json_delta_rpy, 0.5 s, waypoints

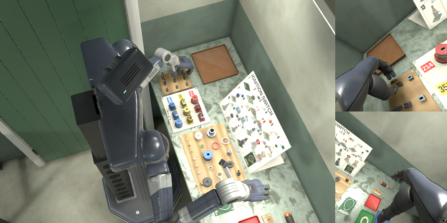R 381 -445 445, 0 0 -100, 100 0 0, 96, tips 15 -12 123, 21 106 124, 4 106 125, -13 107 122, -28 104 102. L 395 339 65, 0 0 -100, -100 -2 0, 21, tips 15 -29 124, 23 -65 125, 7 -65 125, -10 -40 66, -22 -39 60. Base. Camera 23 -690 1838, 11 42 -90, 96 -29 -2

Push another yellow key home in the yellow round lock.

{"right": {"position": {"x": 0.1, "y": 0.0, "z": -0.1}, "rotation": {"roll": -0.1, "pitch": 0.0, "yaw": 0.0}}, "left": {"position": {"x": -0.1, "y": -0.2, "z": -9.7}, "rotation": {"roll": 0.3, "pitch": 0.1, "yaw": 0.0}, "index": {"index_x": 0.0, "index_y": -0.1, "index_z": 0.0}, "middle": {"middle_x": 0.0, "middle_y": -0.1, "middle_z": 0.0}, "ring": {"ring_x": -0.1, "ring_y": 0.1, "ring_z": 0.0}, "little": {"little_x": 0.2, "little_y": 0.0, "little_z": 0.0}}, "base": {"forward": 0.0, "left": -0.1, "turn_left": 0.0}}
